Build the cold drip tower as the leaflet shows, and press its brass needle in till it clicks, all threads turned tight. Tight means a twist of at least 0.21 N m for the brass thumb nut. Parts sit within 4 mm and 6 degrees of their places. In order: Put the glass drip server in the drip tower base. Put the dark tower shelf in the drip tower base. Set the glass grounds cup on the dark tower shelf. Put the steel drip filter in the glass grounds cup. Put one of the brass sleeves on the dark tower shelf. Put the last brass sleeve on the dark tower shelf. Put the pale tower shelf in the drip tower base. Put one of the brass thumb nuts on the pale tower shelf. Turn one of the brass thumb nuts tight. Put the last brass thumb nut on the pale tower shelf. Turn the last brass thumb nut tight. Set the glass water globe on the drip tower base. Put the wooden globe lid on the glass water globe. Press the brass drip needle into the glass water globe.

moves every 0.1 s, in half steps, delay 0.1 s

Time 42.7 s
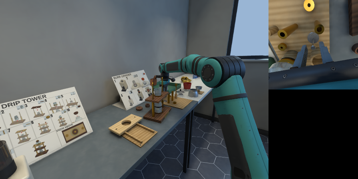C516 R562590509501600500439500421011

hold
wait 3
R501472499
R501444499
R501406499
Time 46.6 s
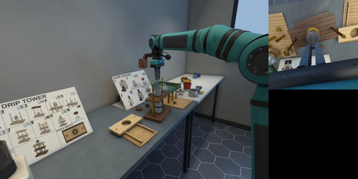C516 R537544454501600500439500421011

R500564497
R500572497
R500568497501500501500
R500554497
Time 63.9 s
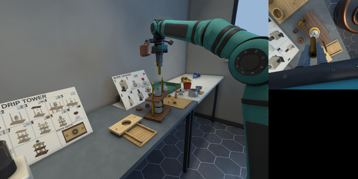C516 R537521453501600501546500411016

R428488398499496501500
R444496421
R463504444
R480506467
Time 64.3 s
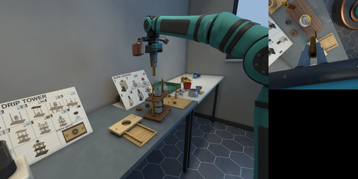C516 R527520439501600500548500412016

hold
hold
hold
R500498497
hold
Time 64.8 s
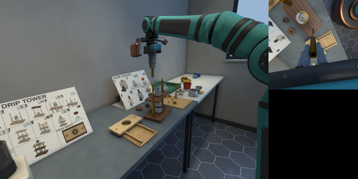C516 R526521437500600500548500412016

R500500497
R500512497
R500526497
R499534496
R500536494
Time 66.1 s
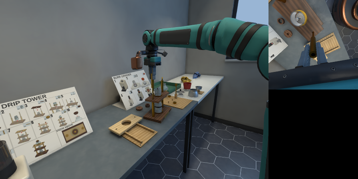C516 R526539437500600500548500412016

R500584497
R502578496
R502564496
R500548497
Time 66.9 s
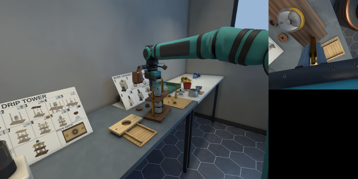C516 R526557437500600500548500412016

R500500497500500500520
hold
hold
hold
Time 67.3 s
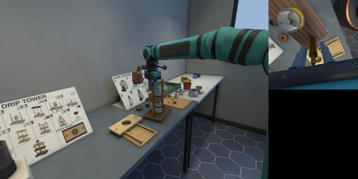C516 R526558437500600500548500412036

R500492497
R501472499
R501444499
R503414497
R499396496500498500500
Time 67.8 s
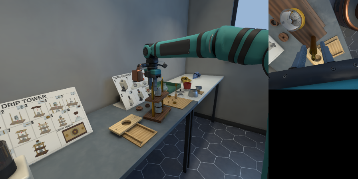C516 R526552438500600500548500412036

R486406491500496500500
R468430483500492500540
R449474474500488500540
R431514466500484500540
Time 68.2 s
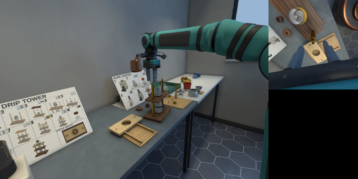C516 R523540436500600500551500414073

R421556461500482500534
R415588461500480500500
R415608461500480500500
R415618461500478500500
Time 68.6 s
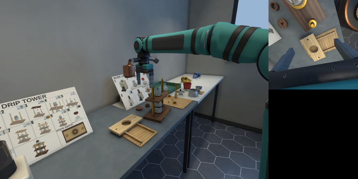C516 R510551431501600500559500419107

R414620459500478500500
R414620459500478503500
R414620459500480503500
R417618459500480503500
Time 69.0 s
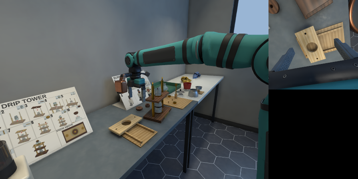C516 R497570425501600500568500427107

R420614462500482500500
R427606464500482500500
R439586472500484500500
R454564477500488503500
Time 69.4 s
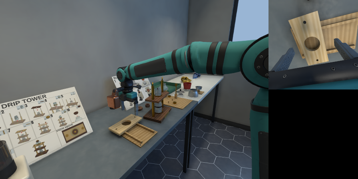C516 R486585420501600500574499433107

R474538486
R486518491
hold
hold
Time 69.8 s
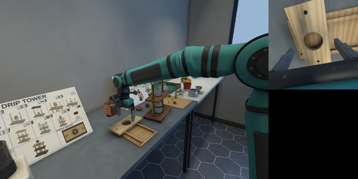C516 R481592418500600500577500436107

hold
R501498499
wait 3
R503498500
hold
hold
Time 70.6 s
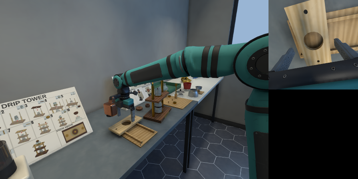C516 R482592418500600500577500436107

hold
hold
R501516499
R501534499
R501548499
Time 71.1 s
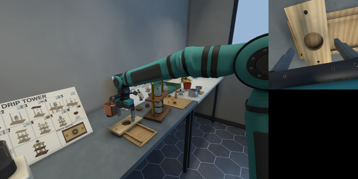C516 R482593418500600500577500436107

R500550497
R500544497
R500536497
R501524499
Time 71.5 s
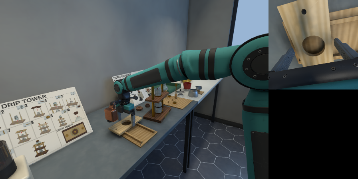C516 R482601418500600500577500436107

hold
hold
R501498499500500500477
hold
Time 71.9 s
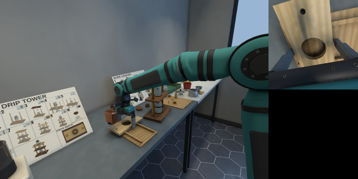C516 R482603418500600500577500436103

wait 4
R501496499
R501492499
R503480500
R506462503
R509428510
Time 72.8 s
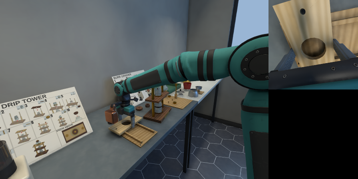C516 R482602419500600500577500436095

R513396515500498500500
R518370519
R522354524
R526350528501498499500
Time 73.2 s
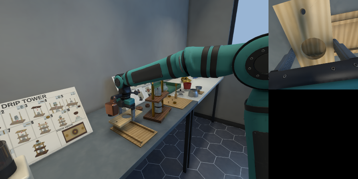C516 R483590421500600500577500436095

R534350534
R542356540501496499500
R553362549500496500500
R565370557500496500500
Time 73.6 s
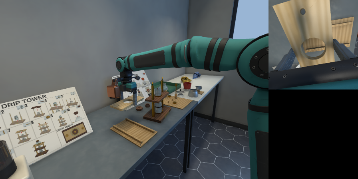C516 R489565426500600500578500437095

R572376561500496500500
R578382565500494500500
R579388566501494499500
R578404562501494499500
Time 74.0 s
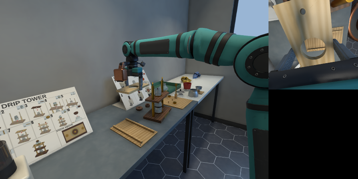C516 R499546436499600500580500440095

R579426558
R594452558501494499500
R612474558501494499500
R628490554500492500500
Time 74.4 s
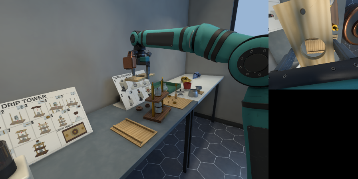C516 R512535446500600500581500442095

R631498546500492500500
R617502537
R595504527500496497500
R563510516
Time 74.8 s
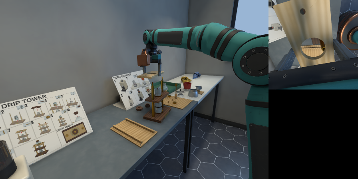C516 R531535453499600500584501445095

R536514507501498499500
R517512501
hold
hold
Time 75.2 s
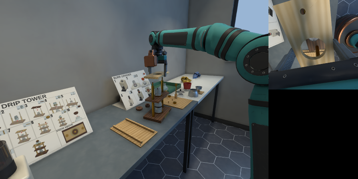C516 R537537455500600500584500446095

hold
R500498497
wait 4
R499496496
hold
hold
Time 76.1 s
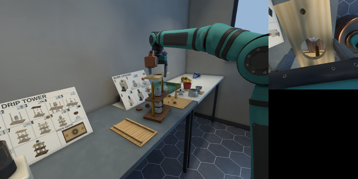C516 R537538455500600500584500446095

R500510494
R502522496
R502532496
R500534497
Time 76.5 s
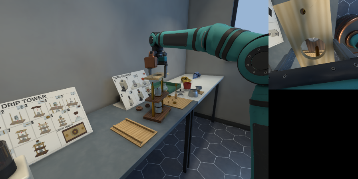C516 R537539454500600500584500446095

R500536497
R500534497
R500534497
R500532497
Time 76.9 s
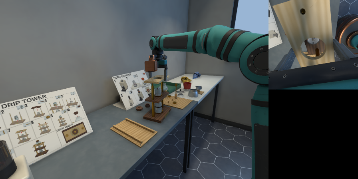C516 R537546455500600500584500446095

R499522496500500500500
hold
hold
hold
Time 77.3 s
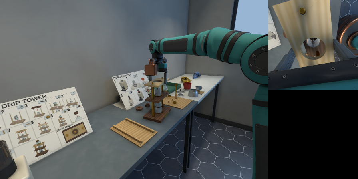C516 R537549455500600500584500446095

R500496497
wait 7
R500496497500500500515
hold
hold
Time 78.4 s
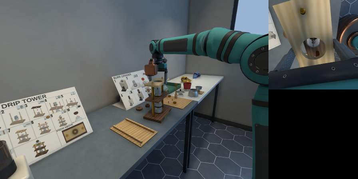C516 R537549455500600500584500446110

R502482496
R502458496
R503424497
R503394500500502500500
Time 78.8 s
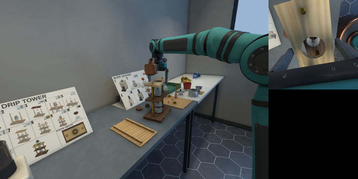C516 R537546455500600500584500446110

R518388514500512500500
R537400529500526500460
R559430547500540500460
R571458557500548500460
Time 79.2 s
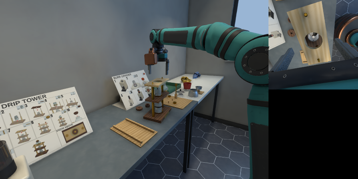C516 R540531457500600500580500440091

R576480566500552500462
R578490567501554499500
R580496567501554499500
R580500567501554499500
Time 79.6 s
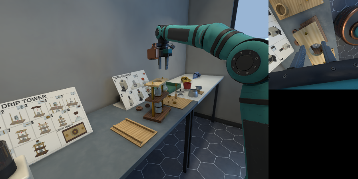C516 R551527467500600500561500421042

R580506567501554499500
R580512567500554500500
R579524566500554500500
R579540566500554500500
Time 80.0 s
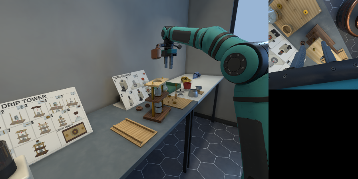C516 R563528478500600500536500407042

R578564565501552499500
R572590561501548499500
R560614551501540499500
R541630533501526499500
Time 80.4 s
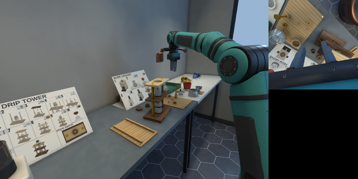C516 R574537487500600500512500401042

R523642517501516499500
R510648505
R504650499
R503650497
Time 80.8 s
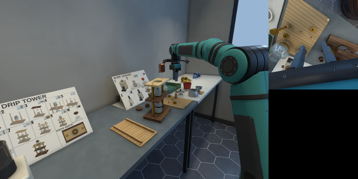C516 R579558492500600500500500400042

R502646496
R502640496
R502620496
R500592497
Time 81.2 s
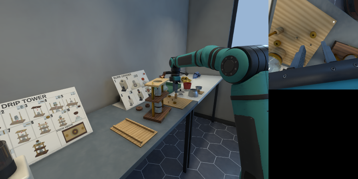C516 R579584492501600500499500400042

R500560497
hold
hold
hold
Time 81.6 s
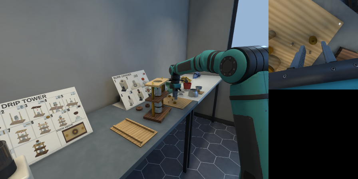C516 R579594492500600500499500400042

hold
R500500497
R501516499
R501532499
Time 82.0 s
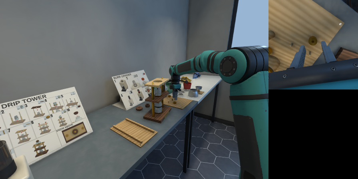C516 R579595492500600500499500400042

R501544499
R501546499
R500542497
R500534497
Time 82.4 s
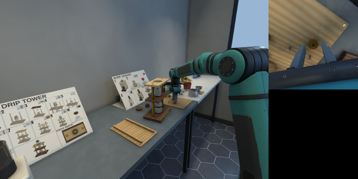C516 R579602492500600500499500400042

R500520497
hold
hold
R500498497500500500474
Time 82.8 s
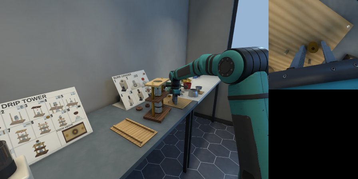C516 R579605492500600500499500400042

hold
R501498499
hold
hold
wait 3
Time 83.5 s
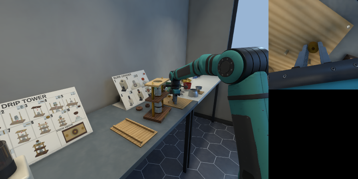C516 R579605492500600500499500400026

R500474497
R500446497
R500406497
R500378497
R500360497
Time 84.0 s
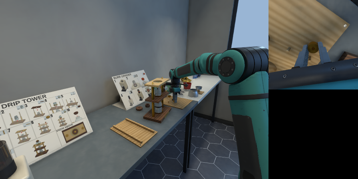C516 R579597492500600500499500400026

R500352497
R500348497
R500346497
R497350494500494500500
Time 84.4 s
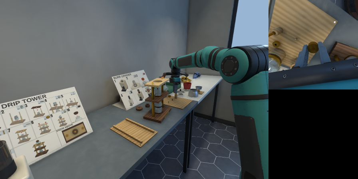C516 R579575492500600500499500400026

R492360491500488500500
R482386484500474500500
R473414479500464500500
R466438474500454500500
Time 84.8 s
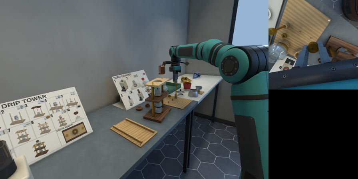C516 R578556491500600500505500400026

R463450471500450500500
R463454471500448500500
R463456471500448500500
R462456473500448500500
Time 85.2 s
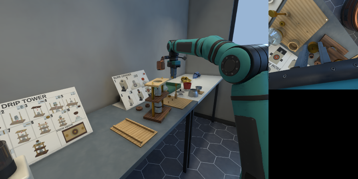C516 R572547487500600500533500406026

R460456471499448501500
R462456470499448501500
R462458470500448500500
R462462470500448500500
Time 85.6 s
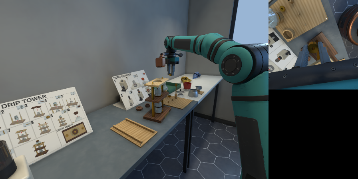C516 R566541483500600500558500418026

R460464471500448500500
R463470471500448500500
R460474471500448500500
R462478470500448500500
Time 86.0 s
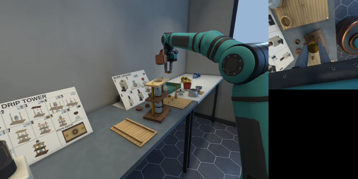C516 R560536479500600500578500437026

R463478471500448500500
R462480473500448500500
R462480473500450500500
R464482473500452500500
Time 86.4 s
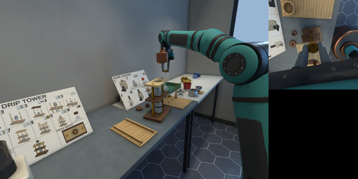C516 R554533475500600500592500461026

R469484474499458501500
R475494479499466501500
R482502484500476500500
hold
